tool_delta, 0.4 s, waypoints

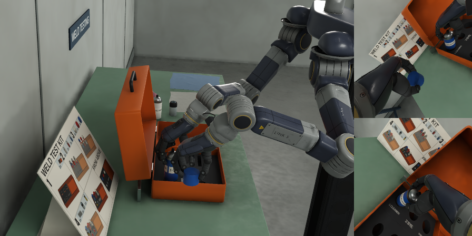R 33 711 1291, 0 100 0, -97 0 -26, 37, tips 15 20 124, 23 73 125, 5 72 125, -10 43 56, -22 42 51. L 83 625 1063, 0 100 0, 94 0 -34, 37, tips 15 -20 124, 24 -72 125, 6 -72 126, -10 -43 56, -22 -42 51. Base. Camera 837, 3 40 92, 100 -7 0

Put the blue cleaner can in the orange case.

R499501511500500500485t501523494i499487497m500488496r500500500l500500500 L500500500500500500485t501486498i499508498m500506498r499500500l500500500 B500500500
